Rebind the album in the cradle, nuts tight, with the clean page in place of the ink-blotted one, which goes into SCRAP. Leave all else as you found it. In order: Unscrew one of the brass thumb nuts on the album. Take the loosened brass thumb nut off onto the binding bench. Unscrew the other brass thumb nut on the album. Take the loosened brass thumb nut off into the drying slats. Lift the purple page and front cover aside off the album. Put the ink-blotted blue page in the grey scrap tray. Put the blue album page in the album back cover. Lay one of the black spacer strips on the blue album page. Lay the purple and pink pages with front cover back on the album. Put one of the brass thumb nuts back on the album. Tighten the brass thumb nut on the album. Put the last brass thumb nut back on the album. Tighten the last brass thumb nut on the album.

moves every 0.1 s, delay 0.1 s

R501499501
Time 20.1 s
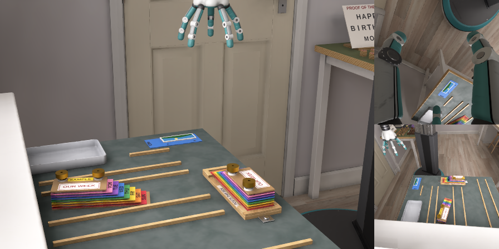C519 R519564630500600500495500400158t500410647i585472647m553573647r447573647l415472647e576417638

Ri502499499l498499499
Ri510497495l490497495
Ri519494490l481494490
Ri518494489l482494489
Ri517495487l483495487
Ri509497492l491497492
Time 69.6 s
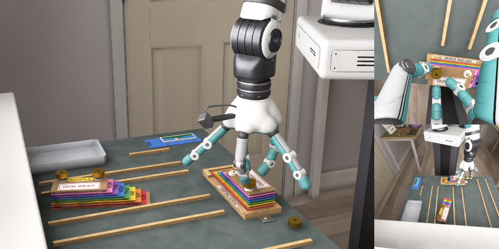C519 R531600480500600500544500590036t500474646i613463629m515521647r484521646l387464629e561447516

R501508501
hold
R500500500
Rt500501500m499499500r501499500
Rt500505500m497496500r503496500
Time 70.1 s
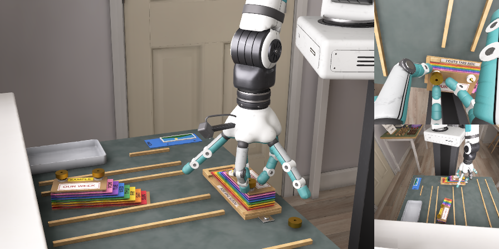C519 R531604480500600500544500590036t500474646i613463629m515521647r484521646l387464629e559449514

Rt500508500r505494500
Rt500505500m497496500r503496500
Rt500505500m497496500r503496500
Rt500501500m499499500r501500500
Rt500507496i498501501m497495497r504495497l502500502
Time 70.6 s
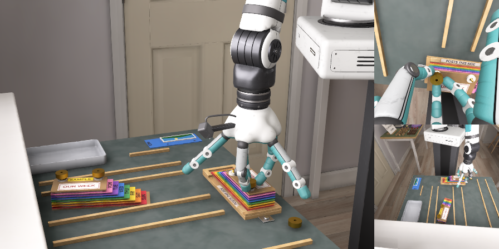C519 R531604480500600500544500590023t500481647i613463629m511516647r488516647l387464629e559449514

Rt500516490i496502504m492489492r508489492l504501504
Rt500521487i493502506m489485489r511484489l506502505
R501499501t500520487i493502505m489485489r511484489l506502505
Rt500520487i494502505m490484489r511484489l506502505
Ri494502504l506502505
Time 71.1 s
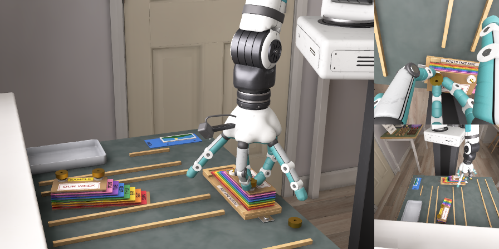C519 R531604480500600500544500590019t500483645i604466637m509515645r490515645l394465635e559449514

Ri494502504l506502504
R501499501500496500500l506502504
R501499501500478500500t500518489i494502503m492486491r509485490l507502504
R501499501500459500500t500513492i494502503m495489493r507489493l507502504
R500499501500451500500t500514492i494502503m495487493l507502504
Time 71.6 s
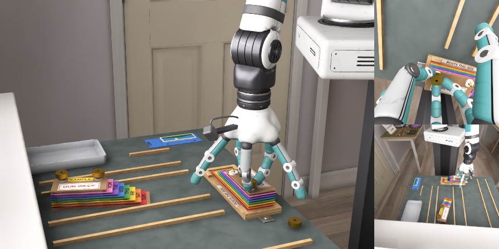C519 R531604480500600500522500597018t500483645i596469642m508516645r489513645l403469641e559449514

R500498501500450500500t500515491i494502503m496485492r510492493l506502503
R501498501500450500500t500514492m498485493r511495494
R501499501500449500500r514496494l503501501
R500499501500449499500m496485492r514495493
R500499500500449499500t500516490m491485490r512491492
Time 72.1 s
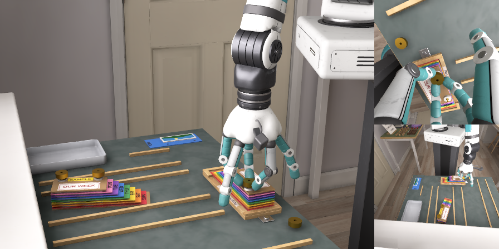C519 R531604480500600500433500574018t500484645i589471645m512514646r490513645l411471645e559449514

R501499500499449500500t500519487m487484487r512488490
R501498500499449500500
R501498500500450500500t500519488
R501498500500450500500m488483488r513489490
R501499501500449500500
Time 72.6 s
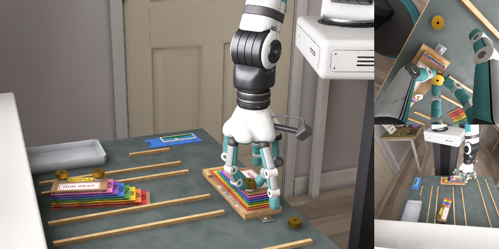C519 R531604480500600500401500486018t500484645i589471645m511515645r489513645l411471645e559449514

R501499501500449500500
R501499501500450500500
R501499501500450500500
R501499501500449500500t500518488m488483488r514490490
R502499501500449500500
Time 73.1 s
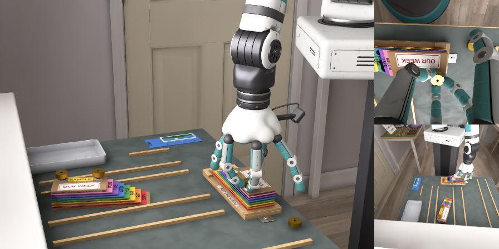C519 R531604480500600500456500410018t500484645i589471645m511515645r490513645l411471645e559449514

R502499501500450500500
R502499501500450500500
R502499501500449500500
R502499501500449500500
R501499501500450500500m487484487r515491490
